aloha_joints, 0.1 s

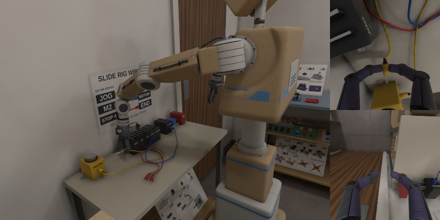R joints 100 50 -112 124 -71 -15 71, 360 -310 162, 20 0 -98, 0 100 0, 26, tips 0 -21 146, 0 21 146. L joints 81 14 -127 36 -59 19 105, 508 345 50, 3 10 -99, -96 30 0, 8, tips 0 14 129, 0 -11 130. Torso joints 623. Base. Camera -211 879 550, 60 -73 -32, -78 -62 -6
[1.422, 0.242, -2.222, 0.635, -1.022, 0.331, 1.835, 0.06, 0.000, 0.014, 0.129, 0.000, -0.011, 0.130, 1.737, 0.879, -1.958, 2.158, -1.231, -0.254, 1.240, 0.20, 0.000, -0.021, 0.146, 0.000, 0.021, 0.146, 0.623, 0.000, 0.000, 0.000]

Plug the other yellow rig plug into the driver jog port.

[1.500, 0.394, -2.116, 0.989, -1.065, 0.142, 1.843, 0.00, 0.000, 0.001, 0.121, 0.000, 0.009, 0.117, 1.737, 0.879, -1.958, 2.161, -1.232, -0.255, 1.242, 0.20, 0.000, -0.021, 0.146, 0.000, 0.021, 0.146, 0.623, 0.000, 0.000, 0.000]
